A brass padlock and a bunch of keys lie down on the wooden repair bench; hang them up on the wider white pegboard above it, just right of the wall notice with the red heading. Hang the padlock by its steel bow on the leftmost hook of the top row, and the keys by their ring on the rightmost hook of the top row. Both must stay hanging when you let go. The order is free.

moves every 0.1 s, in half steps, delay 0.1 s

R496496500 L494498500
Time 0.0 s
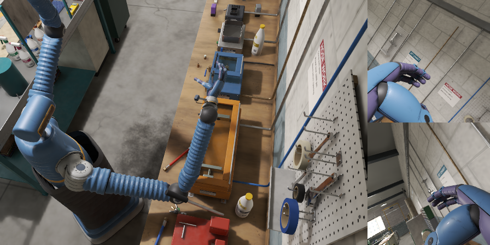C557 R515770501466500594585457531116t515473639i523611642m506611642r489611637e470875381 L376661522568508427427509432116t515527639i523389642m506389642r489389637e298768596

Ri499500500m500498500
Ri497500500m499475498r500488501
Ri495500500m499442479r499450491
Ri494500500m500434453r500428464
Ri495500500m501457451r502442437
Rm502484465r502474447
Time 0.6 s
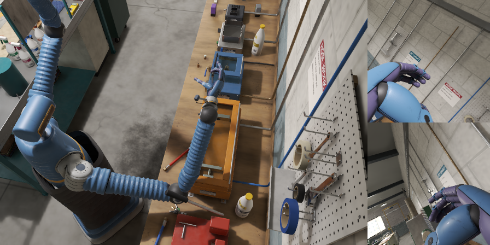C557 R515770501466500594585458531088t515473639i517611642m505542606r490544612e470875381 L376661522568508427427509432116t515527639i523389642m506389642r489389637e298768596

Rm501496485
Rm500499493r501500493
Rt500503501i502501500m500500497
Rt501507503i509513496
Rt501504500
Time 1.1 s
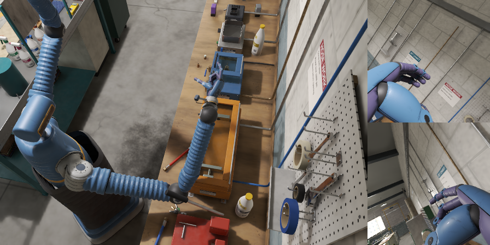C557 R515770501466500594585457531084t515473639i515611642m506534581r491531571e470875381 L376661522568508427427509432116t515527639i523389642m506389642r489389637e298768596

Rt501504500i506511496
Rt501510502
Rt501515504
Rt502517504
Rt502517503
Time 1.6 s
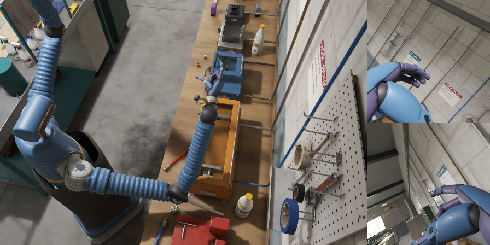C557 R515770501466500594585457531078t517487642i524626637m507535581r491531571e470875381 L376661522568508427427509432116t515527639i523389642m506389642r489389637e298768596

Rt502517502
Rt501508500
Rt501504502
Rt501504502
Rt501504501
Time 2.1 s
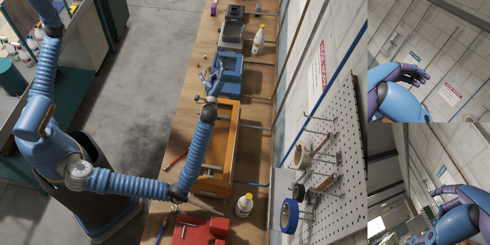C557 R515770501466500594585457531058t519508647i524626637m507535581r491531571e470875381 L376661522568508427427509432116t515527639i523389642m506389642r489389637e298768596

Rt500504500
Rt500504500
hold
R494494500t501504501
R491492501t501504501
R491492501
Rt500505499
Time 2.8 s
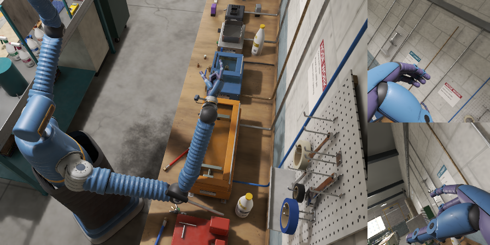C557 R515769501466500594585458531049t520516648i524626637m507535581r491531571e470875381 L376661522568508427427509432116t515527639i523389642m506389642r489389637e298768596

Rt500504500
Rt500504500
Rt501504500 L496496500
R485504501498500495500t501504500
R463522503490502486500t501504500
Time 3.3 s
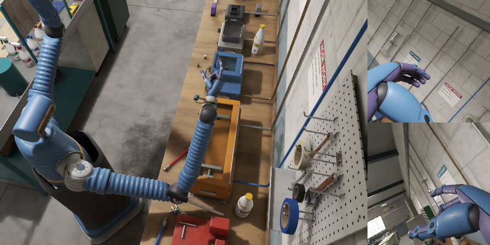C557 R515769501466500594585457531041t521524648i524626637m507535581r491531571e470875381 L376661522568508427427509432116t515527639i523389642m506389642r489389637e298768596

R442544508485504477500t500504500
R428562510483504472500t500504500
R426576511481502472500t500504499
R429584508481502472500t501504499
R434588506481500470500t501504499
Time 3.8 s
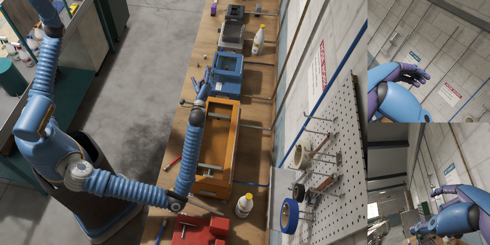C557 R500786503471521593575445536035t522531648i524626637m507535581r491531571e467879371 L376661522568508427427509432116t515527639i523389642m506389642r489389637e298768596

R439592503481498470500
R443594498483496470500t500504498
R445596493483496470500t500506498
R447596487484494468500t501508497
R451596482484492468500t501508498e470510431
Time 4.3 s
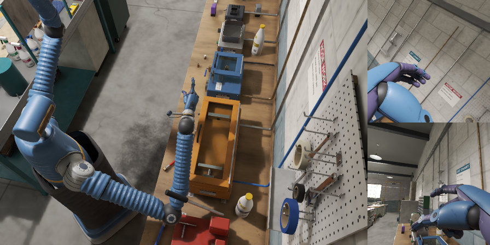C557 R484816502479544588555431547028t523538645i524626637m507535581r491531571e459886353 L376661522568508427427509432116t515527639i523389642m506389642r489389637e298768596

R453596476486492469500e467504428
R455596473486490469500e466502430
R457596467485490467500e464502431
R459594461485488467500
R461590456485488467500
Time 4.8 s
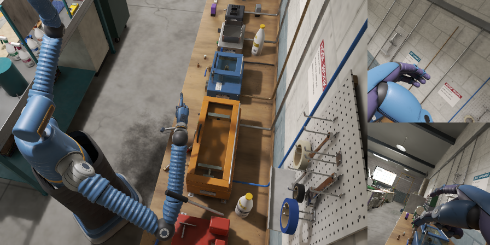C557 R475840495487558581532426559023t524542644i524626637m507535581r491531571e451887337 L376661522568508427427509432116t515527639i523389642m506389642r489389637e298768596

R463590450485488467500
R464588446484486468500
R466582443484486468500
R469578440484486468500e450510445
R470574436484486468500e441548463
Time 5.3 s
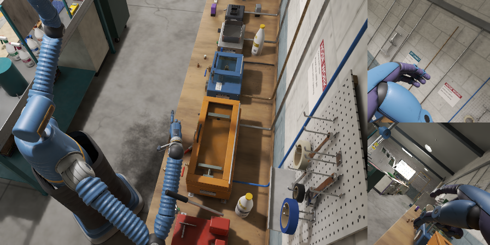C557 R467865480498570571503429570023t524542644i524626637m507535581r491531571e439885318 L376661522568508427427509432116t515527639i523389642m506389642r489389637e298768596

R474570431483486470500e434564471
R476570425481486470500e430552466
R477568419482484468500e426536458
R477566413482484468500
R481562408482486468500
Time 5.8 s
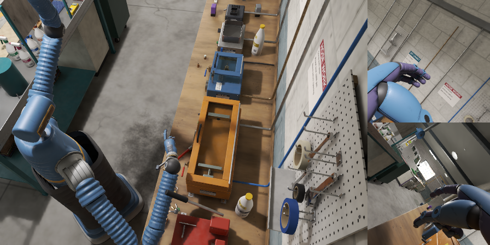C557 R461886458512579560472445579023t524542644i524626637m507535581r491531571e417898304 L376661522568508427427509432116t515527639i523389642m506389642r489389637e298768596

R483556406482488468500
R485552403482488468500 L495498502
R488548400482488468500
R491544397483488470500
R494540395483490470500
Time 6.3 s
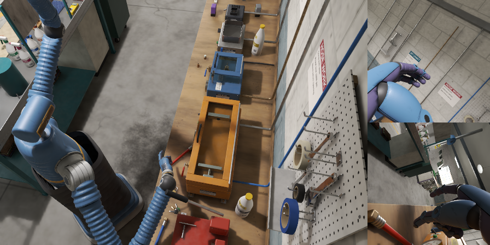C557 R458901431530581551450468581023t524542644i524626637m507535581r491531571e391908295 L376661522568508427427509432116t515527639i523389642m506389642r489389637e298769596

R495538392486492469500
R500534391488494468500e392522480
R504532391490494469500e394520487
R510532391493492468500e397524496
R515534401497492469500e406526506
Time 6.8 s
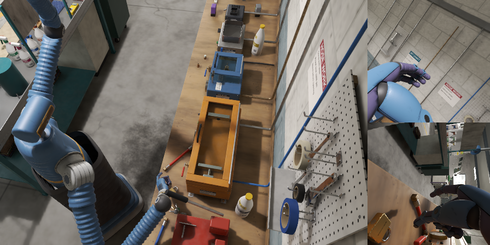C557 R460910402549573547438491578023t524542644i524626637m507535581r491531571e363914291 L376661522568508427427509432116t515527639i523389642m506389642r489389637e298769596

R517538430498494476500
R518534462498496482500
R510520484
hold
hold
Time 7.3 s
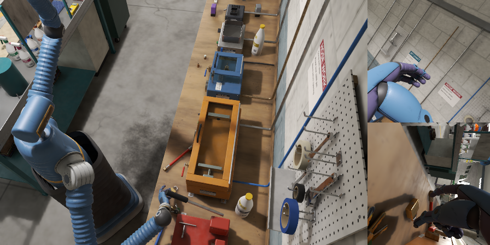C557 R464917392557567549435500576023t524542644i524626637m507535581r491531571e353918293 L376661522568508427427509432116t515527639i523389642m506389642r489389637e299769596

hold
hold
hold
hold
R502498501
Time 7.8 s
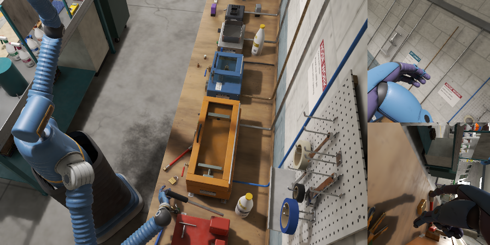C557 R464917392557567548435500576023t524542644i524626637m507535581r491531571e353918293 L376661522568508427427509432116t515527639i523389642m506389642r489389637e299769596

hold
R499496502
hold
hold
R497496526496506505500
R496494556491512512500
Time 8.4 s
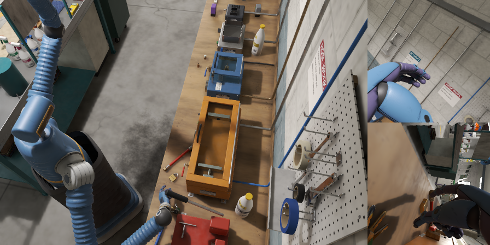C557 R464917393557567548435500576023t524542644i524626637m507535581r491531571e354918293 L376661522568508427427509432116t515527639i523389642m506389642r489389637e298769596

R496492575487514517500
R497494578487516519500
R497494571488514515500
R496494558491512512500
R496494533495506507500
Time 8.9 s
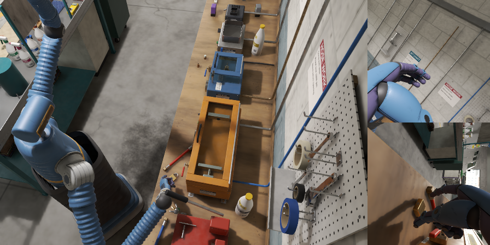C557 R464917409552578534445500583023t524542644i524626637m507535581r491531571e372911291 L376661522568508427427509432116t515527639i523389642m506389642r489389637e299769596

R496494511
R496496500502500501500
hold
R498496499500500500500
R503500503500498500500
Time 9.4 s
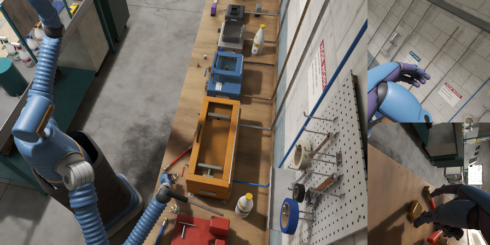C557 R464917413550581531447500585023t524542644i524626637m507535581r491531571e377910292 L376661522568508427427509432116t515527639i523389642m506389642r489389637e298769596

R511510504500492500500
R515518506500490500500
R514522507500490500500
R512520507500492500500
R510516508500494500500
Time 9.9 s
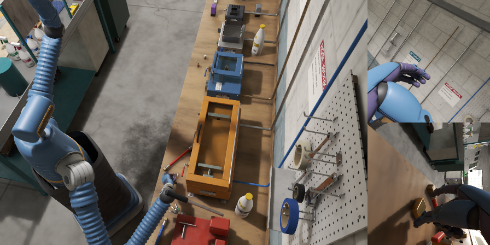C557 R467921415548581534442500582023t524542644i524626637m507535581r491531571e380909292 L376661522568508427427509432116t515527639i523389642m506389642r489389637e298769596

R506510507
R503502503
hold
hold
hold
hold
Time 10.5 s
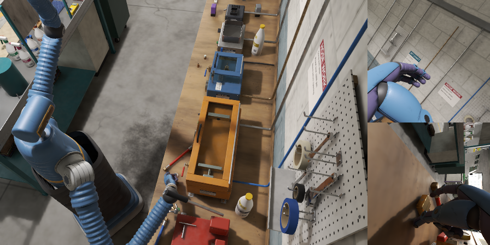C557 R469924416547581535440500580023t524542644i524626637m507535581r491531571e383909293 L376661522568508427427509432116t515527639i523389642m506389642r489389637e298769596

Rt503526494i499486505
Rt503530492i500486505
Rt502525492i500486504
Rt502519491i500486503
Rt503524487
Rt502519490i500485504
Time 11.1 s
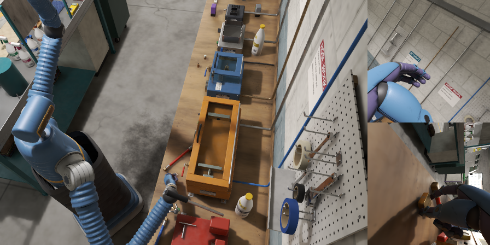C557 R469924416547581535440500580000t527567639i524617641m507535581r491531571e383909293 L376661522568508427427509432116t515527639i523389642m506389642r489389637e298769596

Rt502520489
Rt502522487
Rt502522487
Rt502522487
hold
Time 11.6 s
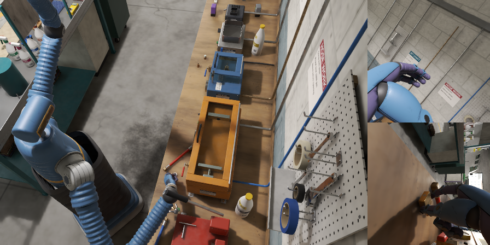C557 R469924416547581535440500580000t528571637i525620640m507535581r491531571e383909293 L376661522568508427427509432116t515527639i523389642m506389642r489389637e298769596

hold
hold
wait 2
R496494500
hold
hold
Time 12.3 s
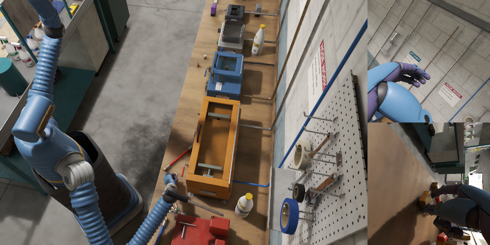C557 R469924416547581535440500580000t528572637i525621639m507535581r491531571e383909293 L376661522568508427427509432116t515527639i523389642m506389642r489389637e298769596

R498496499
hold
R498486499e506492496
R496470500
R496456500
R498446499
R498454499
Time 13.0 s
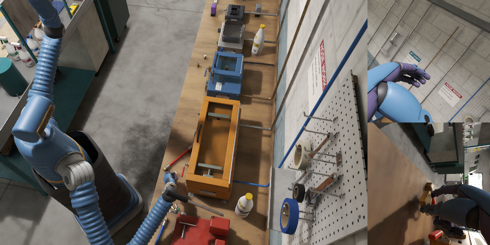C557 R469916416547581535440500580000t528572637i525621639m507535581r491531571e385906292 L376661522568508427427509432116t515527639i523389642m506389642r489389637e298769596

hold
R497490501
hold
hold
R482482474501500498500
R468466443501502496500
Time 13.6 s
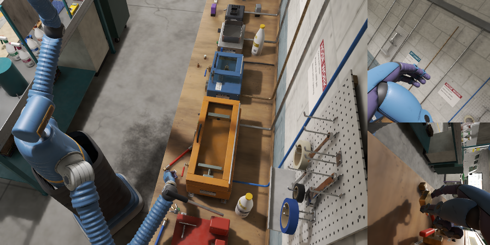C557 R468913415547581535440500580000t528572637i525622639m507535581r491531571e384906292 L376661522568508427427509432116t515527639i523389642m506389642r489389637e298769596

R458458418504504495500
R459456404504506495500
R465454398504506495500
R470450397504504495500
R476448397504504495500e427504495
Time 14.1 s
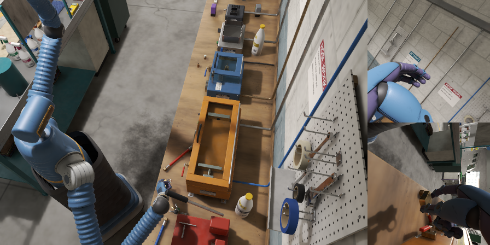C557 R460904395551578536443500582000t528572637i525622639m507535581r491531571e364911290 L375661522568508427427509432116t515527639i523389642m506389642r489389637e298769596

R480444397503504497500
R486438399503504497500
R491432403504504495500
R498426408504504495500
R503422411502504494500
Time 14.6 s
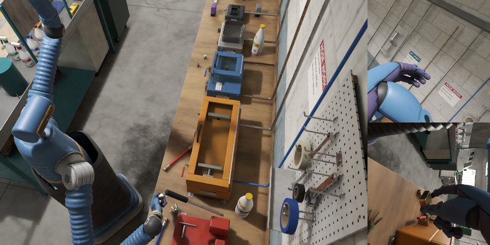C557 R456887366556574537446499584000t528572637i525622639m507535581r491531571e350912289 L376661522568508427427509432116t515527639i523389642m506389642r489389637e299769596

R510418416502504494500e512478485
R514412420504504495500e523472483
R522406429504504495500e537468482
R525404437502506494500e547464481
R531400445502506494500e554460480
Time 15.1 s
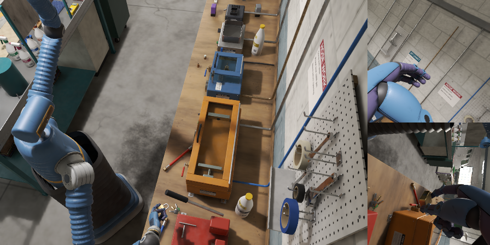C557 R461866346561570537448499586000t528572637i525622639m507535581r491531571e357904284 L376661522568508427427509432116t515527639i523389642m506389642r489389637e298769596

R535398451503506492500e560456482
R539396459503506492500e564452483
R540394466503506492500e565448486
R543394475503508492500e568444489
R546394481503508492500e569442491
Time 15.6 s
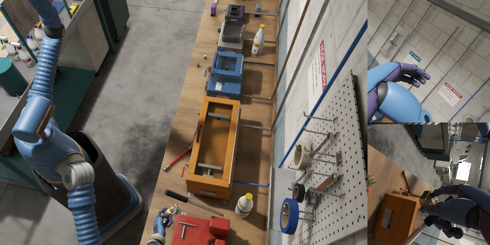C557 R472839334567565536453500588000t528572637i525622639m507535581r491531571e375891280 L376661522568508427427509432116t515527639i523389642m506389642r489389637e298769596

R546394485503508492500e569442493
R547394489503508492500e569440498
R546392496503508492500e570436500
R548392498503508491500e567434503
R548396503503508491500e566436507
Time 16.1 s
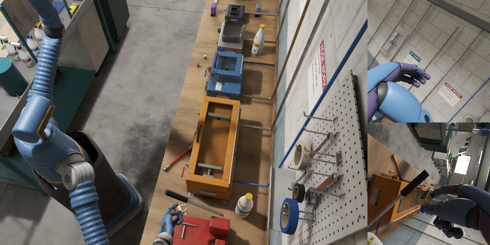C557 R485812331572561533458500591000t528572637i525622639m507535581r491531571e393874280 L376661522568508427427509432116t515527639i523389642m506389642r489389637e298769596

R549394505503510491500e568434512
R548394509503510492500e567436516
R547394511505510491500e563436519
R548394515505510491500e562438523
R547394517503510491500e557432523
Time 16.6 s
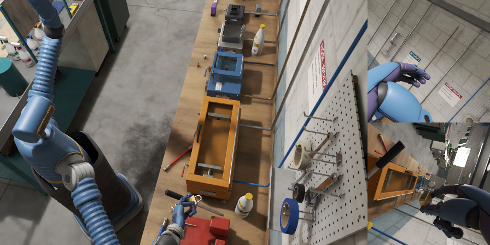C557 R500785333579554529466499594000t528572636i525622639m507535581r491531571e412855284 L376661522568508427427509432116t515527639i523389642m506389642r489389637e298769596

R546396519503512491500
R546396521504512489500
R545396523504512489500
R545394523504512489500
R544394525504512489500
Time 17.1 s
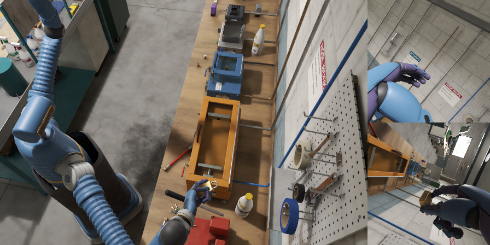C557 R514758338585547523475498597000t528572636i525622639m507535581r491531571e427837294 L376661522568508427427509432116t515527639i523389642m506389642r489389637e298769596

R543394527506512489500
R543396529506514489500
R541396528507514488500
R540396530505514487500
R536402528504514489500e531438548
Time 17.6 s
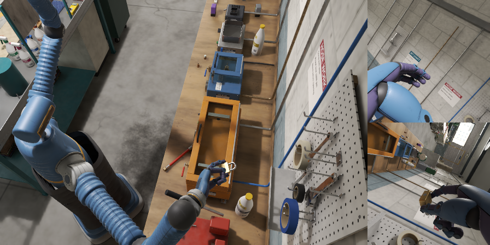C557 R526734344590540516484495599000t528572636i525622639m507535581r491531571e436821303 L376661522568508427427509432116t515527639i523389642m506389642r489389637e298769596

R520436520503510492500e524462534
R505474508
hold
hold
R494496498
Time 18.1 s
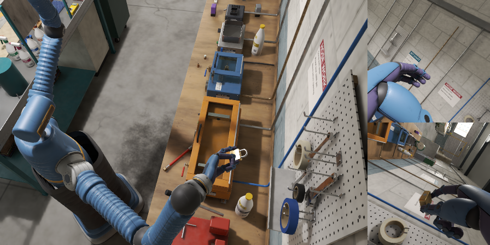C557 R532721347593535511491494599000t528572636i525622639m507535581r491531571e441811310 L376661522568508427427509432116t515527639i523389642m506389642r489389637e298769596

hold
R494494504
R492494505
hold
hold
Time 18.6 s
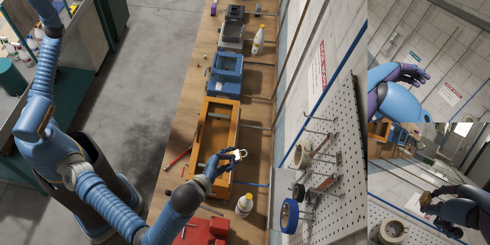C557 R531721348593534511490494599000t528572636i525622639m507535581r491531571e441811310 L376661522568508427427509432116t515527639i523389642m506389642r489389637e298769596

hold
hold
hold
R517454513504506495500
R539414523508512490500
